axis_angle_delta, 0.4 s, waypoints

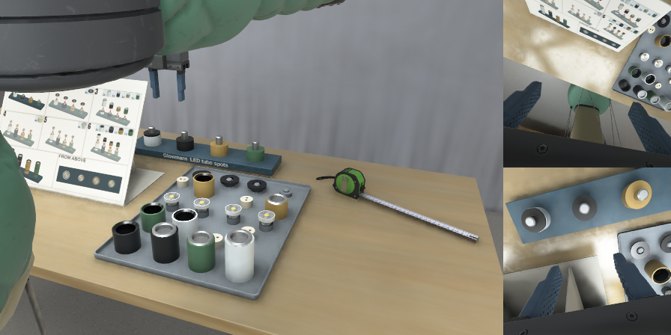R 905 -3 202, 1 0 -100, -16 -99 0, 65. L 618 173 483, 0 0 -100, 0 -100 0, 110. Camera -150 -400 511, 89 14 -43, 16 -99 1

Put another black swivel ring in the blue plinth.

right position: -7.2 -8.6 -1.0; rotation: 0.04 0.99 -0.14 0.6
left position: 0.0 0.1 0.0
